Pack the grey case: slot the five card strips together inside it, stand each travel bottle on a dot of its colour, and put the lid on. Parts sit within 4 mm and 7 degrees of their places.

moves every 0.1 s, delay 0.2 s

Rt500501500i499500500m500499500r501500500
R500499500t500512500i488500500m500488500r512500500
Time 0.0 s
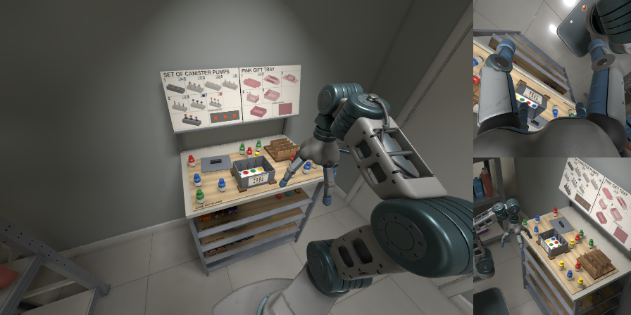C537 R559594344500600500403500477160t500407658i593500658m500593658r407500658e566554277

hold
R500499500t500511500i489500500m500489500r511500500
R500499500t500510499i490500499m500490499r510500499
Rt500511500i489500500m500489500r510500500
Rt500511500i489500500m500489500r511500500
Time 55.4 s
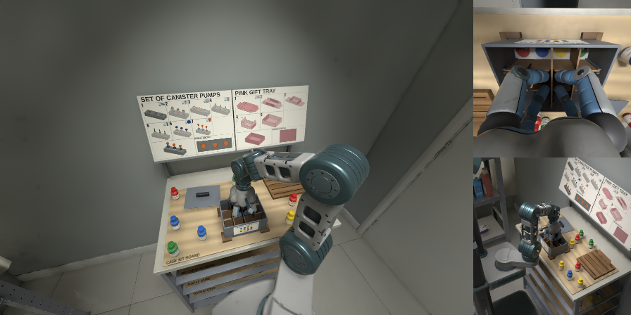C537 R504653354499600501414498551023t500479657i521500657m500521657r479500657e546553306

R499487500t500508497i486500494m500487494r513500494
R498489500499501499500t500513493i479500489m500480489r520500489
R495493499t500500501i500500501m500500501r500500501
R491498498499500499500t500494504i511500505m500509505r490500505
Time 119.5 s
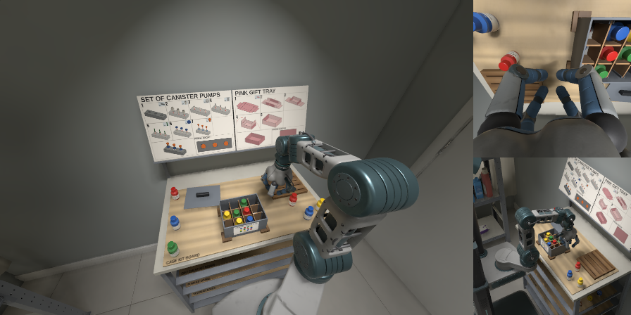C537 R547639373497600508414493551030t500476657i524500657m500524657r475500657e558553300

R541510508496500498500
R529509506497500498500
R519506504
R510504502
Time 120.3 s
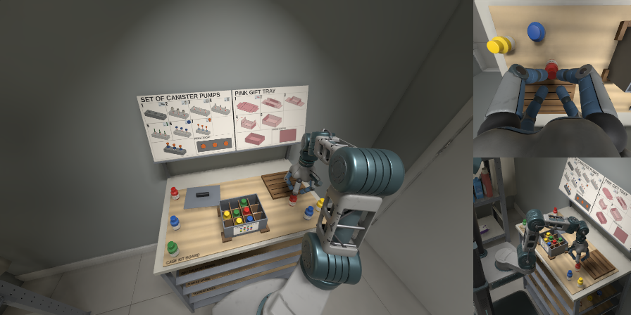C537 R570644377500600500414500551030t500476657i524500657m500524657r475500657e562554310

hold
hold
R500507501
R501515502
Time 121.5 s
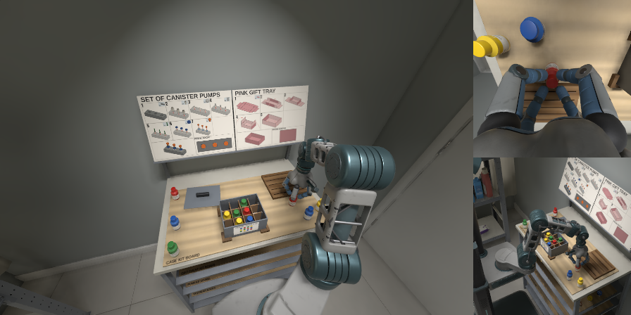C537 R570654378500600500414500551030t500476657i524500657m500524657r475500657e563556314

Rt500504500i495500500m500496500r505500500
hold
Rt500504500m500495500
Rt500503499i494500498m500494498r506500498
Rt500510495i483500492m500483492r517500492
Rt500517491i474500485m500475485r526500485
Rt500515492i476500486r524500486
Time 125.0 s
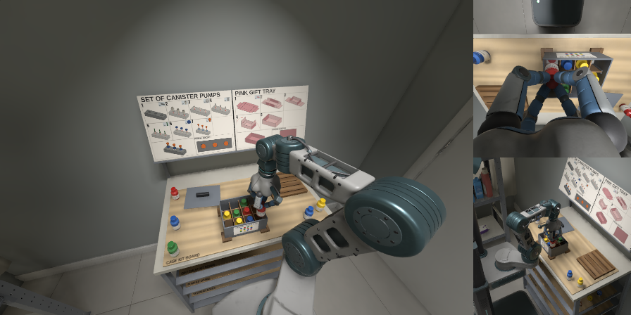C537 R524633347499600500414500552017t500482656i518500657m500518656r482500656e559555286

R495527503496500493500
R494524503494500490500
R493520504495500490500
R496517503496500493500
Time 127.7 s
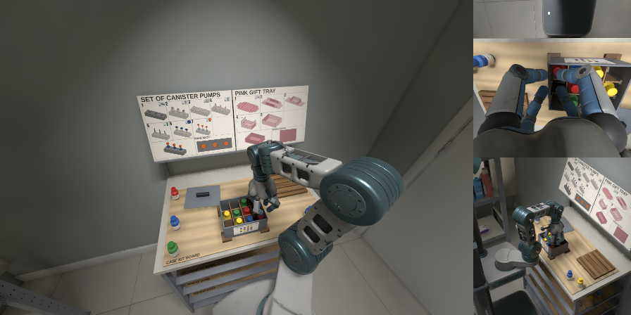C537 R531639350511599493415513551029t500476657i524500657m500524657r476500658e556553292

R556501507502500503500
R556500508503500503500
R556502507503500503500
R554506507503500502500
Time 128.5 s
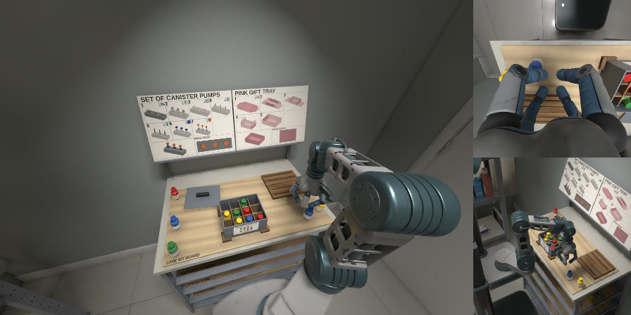C537 R576641356501600499414502551030t500476657i525500657m500525657r475500657e564553290

R510503502501500500500
R503501501
hold
hold
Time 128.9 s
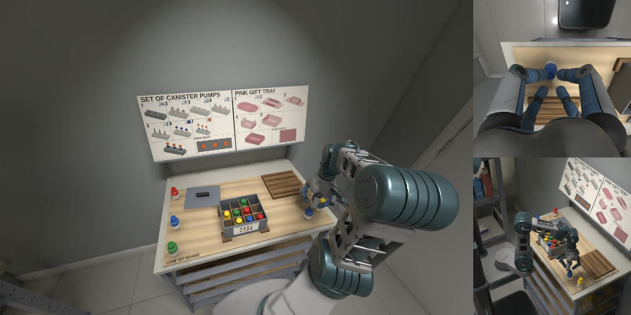C537 R583644357500600500414500551030t500476657i525500657m500525657r475500657e566553292

hold
hold
R500507502
R501514503
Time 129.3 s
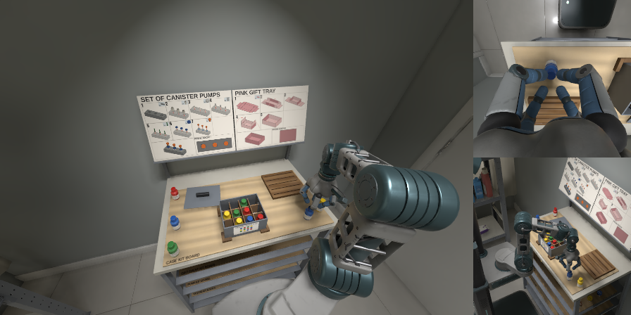C537 R583644357500600500414500551030t500476657i525500657m500525657r475500657e566553292

R502519503
R501520501e507501509
R500516500
R500510500
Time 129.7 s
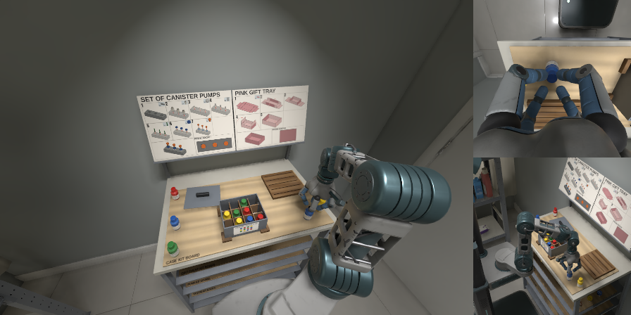C537 R583651358500600500414500551030t500476657i525500657m500525657r475500657e568553296

hold
R500501500
hold
hold
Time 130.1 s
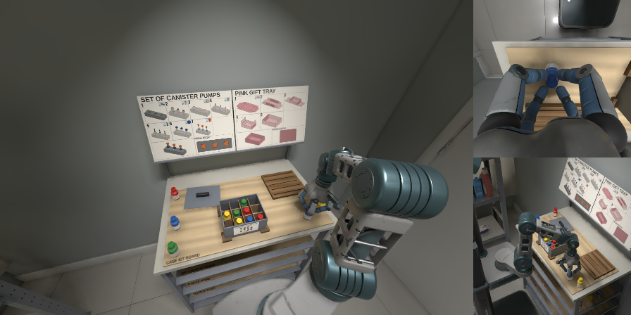C537 R583654359500600500414500551030t500476657i525500657m500525657r475500657e568553297

hold
Rt500504500i495500500m500495500r505500500
hold
Rt500504500i495500500m500495500r505500500
Rt500507497i489500495m500489495r511500495
Rt500514493i478500488m500478488r522500488
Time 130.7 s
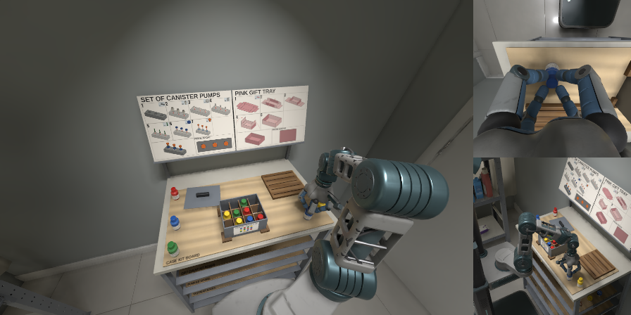C537 R583654359500600500414500551023t500479657i521500657m500521657r479500657e568553297

Rt500516492i476500486m500476486r524500486
Rt500514492i478500487m500478487r522500487
R500500500t500515492i476500486m500476486r524500486
R500494500
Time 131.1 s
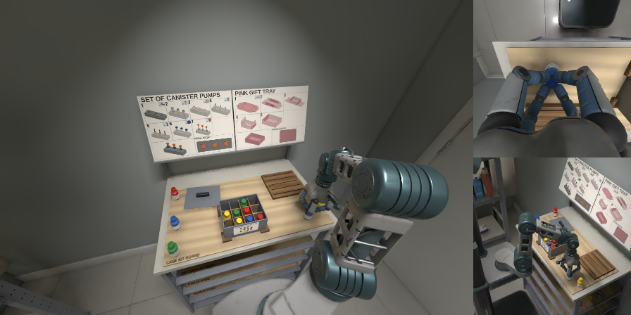C537 R583654358500600500414500551017t500482656i518500656m500518656r482500656e568553297

R500484500t500515492i475500485m500475485r525500485
R500470500t500516491m500474484r526500484
R499456500
R492450500i474500484
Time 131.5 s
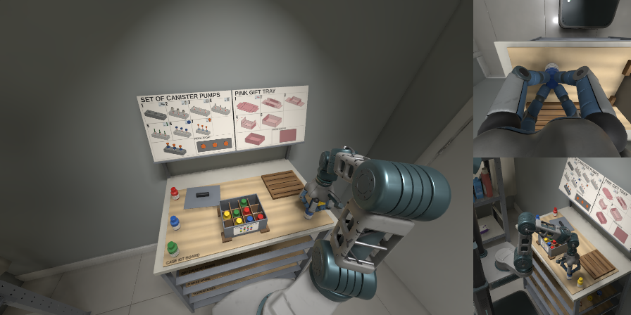C537 R583649358500600500414500551017t500482656i518500656m500518656r482500656e567553294

R480453500
R466465501
R453482501
R446495501
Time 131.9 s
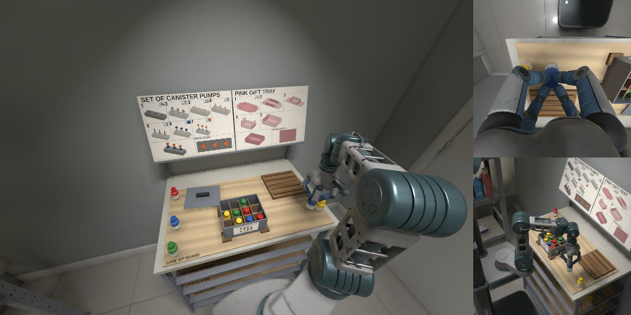C537 R578630358501600501414500551017t500482656i518500656m500518656r482500656e563553288

R444501500
R444503500
R444503500
R445503501
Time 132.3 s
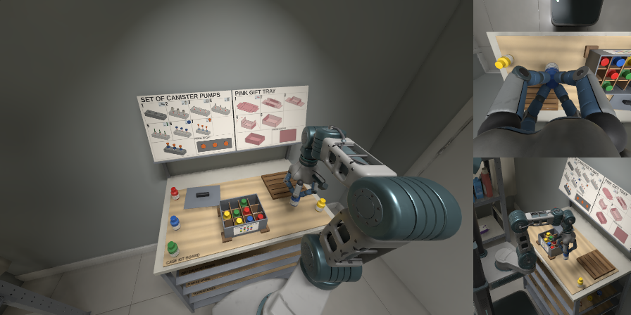C537 R556627358501600500414501551017t500482656i518500656m500518656r482500656e560553287

R447502501
R452502500
R460502500
R471501500
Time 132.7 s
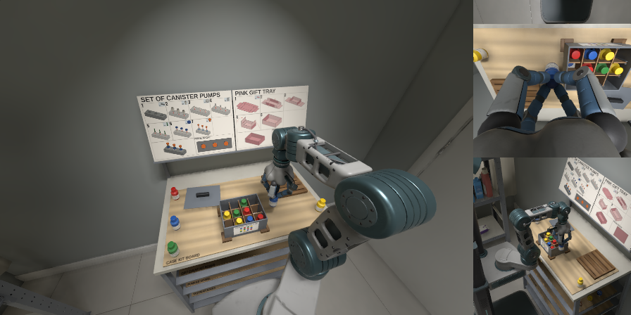C537 R533629358501600500414501551017t500482656i518500656m500518656r482500656e555553292

R481500501
R490500501
R496500500500500501500
hold
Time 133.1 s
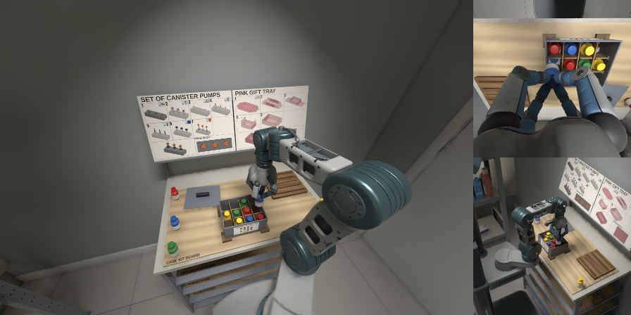C537 R521629358501600500414501551017t500482656i518500656m500518656r482500656e553553295

hold
hold
hold
hold
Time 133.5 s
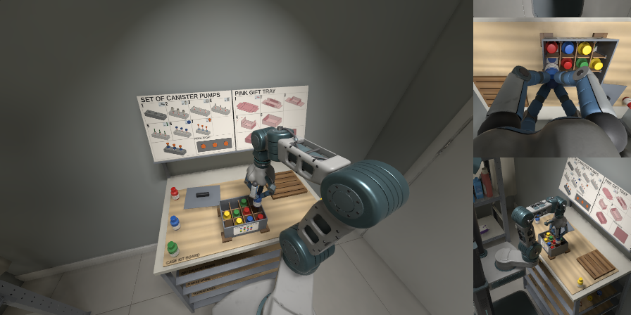C537 R521629358500600500414500551017t500482656i518500656m500518656r482500656e553553294

R501500500
hold
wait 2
R500508500
R500517499500500501500
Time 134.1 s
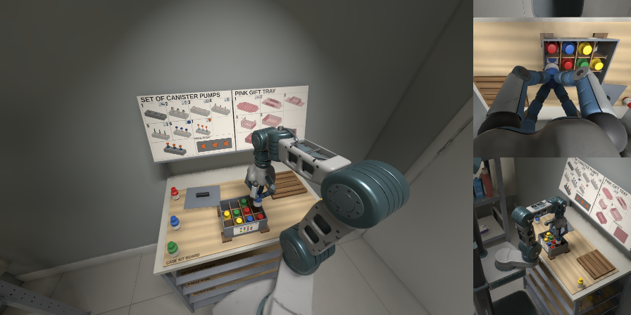C537 R521629358500600500414500551017t500482656i518500656m500518656r482500656e553553294

R499525499501500500500
R498528499501500499500m500473483
R496529499502500495500
R495527499502500491500
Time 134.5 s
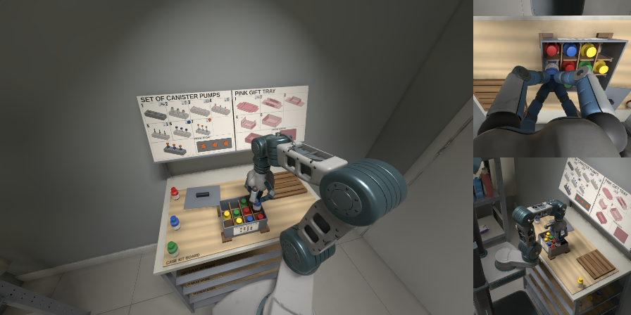C537 R521639358500600501414500551017t500482656i518500656m500518656r482500656e552553296

R495522499502500491500
R497518499502500494500
R499514499
R500510499
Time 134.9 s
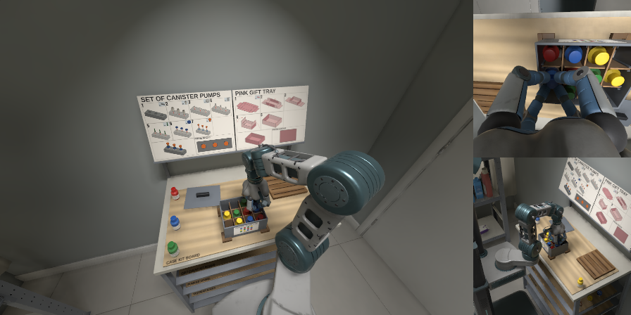C537 R519649358511599503415508552017t500482656i518500656m500518656r482500656e547553301

R500505500
hold
R500500500
hold
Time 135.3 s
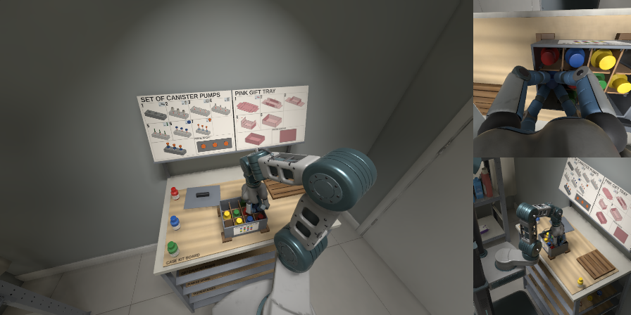C537 R519652358511599504415508552017t500482656i518500656m500518656r482500656e546553302

hold
Rt500508496i486500493m500486493r514500493
Rt500499500i499500500m500499500r499500500
Rt500498500i502500500m500502500r498500500
Rt500498500i503500500m500503500r497500500
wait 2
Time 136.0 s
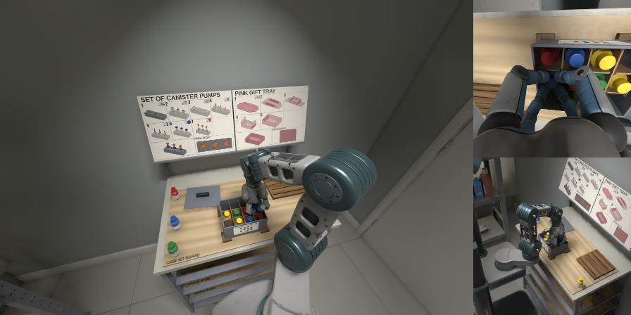C537 R519652358511599504415508552022t500479656i520500657m500521657r479500657e546553302

R500494500t500499500i502500500m500502500r499500500
R500483500t500498501r498500501
R491478499t500497501i503500501m500503501r498500501e506501496
R475480497500500501500r498500501
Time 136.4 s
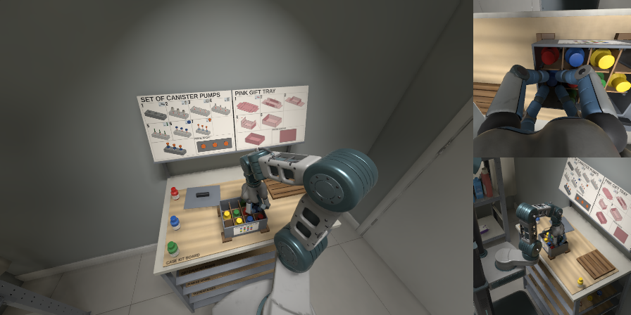C537 R519649358511599504415508551025t500478656i522500657m500522657r478500657e547553301

R460487495499500501500t500498501
R449495493499500502500
R444500492499500502500r499500500
R444501492499500502500
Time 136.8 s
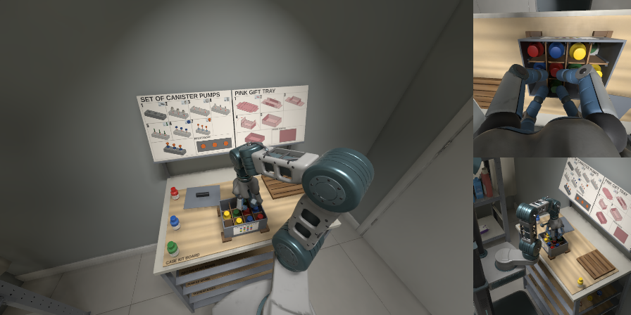C537 R504642356510599503415507551030t500476657i524500657m500524657r476500657e543553303

R444501492499500502500
R444501492499500503500
R444501492
R444501492500500503500
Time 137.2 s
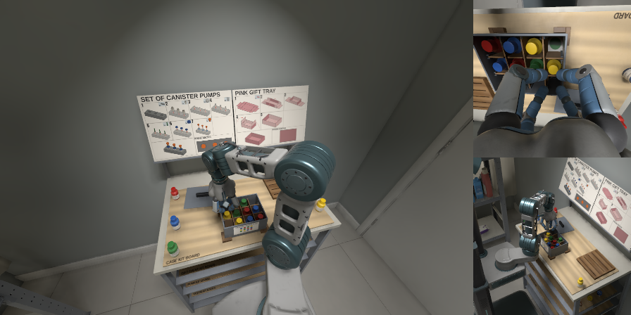C537 R480643352507600502415505552030t500475658i524500657m500524657r476500657e529553309

R444501492500500503500
R444500492499500503500
R445500493499500503500
R446501493
